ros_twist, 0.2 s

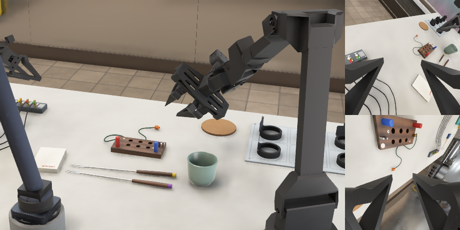R 408 -140 100, 28 71 -64, -22 70 68, 36. L 340 196 146, 45 -62 -64, -58 -75 32, 66. Camera -763 -466 680, 86 24 -44, 29 -96 4

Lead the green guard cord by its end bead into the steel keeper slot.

right_twist: {linear: {x: 0.061, y: 0.093, z: -0.078}, angular: {x: -0.45, y: -1.20, z: 1.23}}
right_gripper: {position: 0.036}
left_twist: {linear: {x: 0.000, y: 0.000, z: 0.000}, angular: {x: 0.00, y: 0.00, z: 0.00}}
left_gripper: {position: 0.066}
